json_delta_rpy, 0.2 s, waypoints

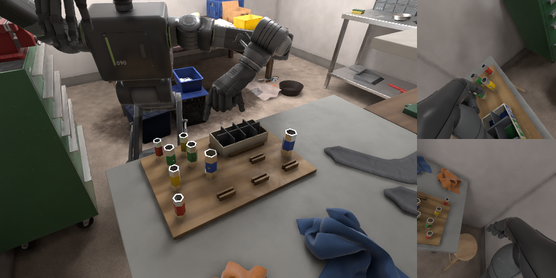R 436 -15 337, 0 0 -100, 100 0 0, 96, tips 15 -12 123, 21 106 124, 4 106 125, -13 107 122, -28 104 102. L 448 308 118, 3 -4 -100, -37 93 -5, 71, tips 15 12 123, 15 -103 124, 6 -44 75, -10 -41 66, -22 -39 60. Camera 1013 225 467, -79 5 -61, 8 100 -2

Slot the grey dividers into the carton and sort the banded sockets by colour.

{"right": {"position": {"x": 0.0, "y": -0.2, "z": 0.0}}, "left": {"position": {"x": 25.2, "y": -26.8, "z": -2.4}, "rotation": {"roll": 0.3, "pitch": 0.4, "yaw": 6.1}, "grip": 0.32, "thumb": {"thumb_x": 0.1, "thumb_y": -28.0, "thumb_z": 1.3}, "index": {"index_x": 0.0, "index_y": 30.1, "index_z": 0.8}, "middle": {"middle_x": 0.0, "middle_y": -0.2, "middle_z": -0.1}, "ring": {"ring_x": 0.0, "ring_y": 0.0, "ring_z": -0.4}, "little": {"little_x": 0.4, "little_y": 0.0, "little_z": -0.3}}}
